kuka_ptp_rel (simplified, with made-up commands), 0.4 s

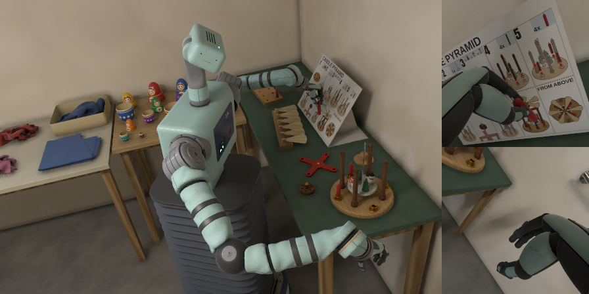R joints 45 50 -28 79 96 -77 -3, 574 -272 942, 0 0 -100, 72 70 0, 35, tips 12 15 104, 18 63 106, 4 63 105. L joints -27 57 33 124 65 -85 89, 328 541 980, 23 -12 -97, -61 -79 -5, 3, tips 13 -28 105, 14 -49 106, 6 -38 53. Torso joints 297. Base. Camera 548 -1029 1897, -35 74 -57, 93 32 -16

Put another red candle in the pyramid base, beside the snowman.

R: PTP_REL {A1 -0.05, A2 0.05, A3 0.02, A4 0.11, A5 0.00, A6 0.01, A7 0.04}
R: GRIP(35.1)
L: PTP_REL {A1 12.88, A2 6.10, A3 -12.92, A4 -2.61, A5 3.82, A6 4.62, A7 -8.46}
L: GRIP(0.0)
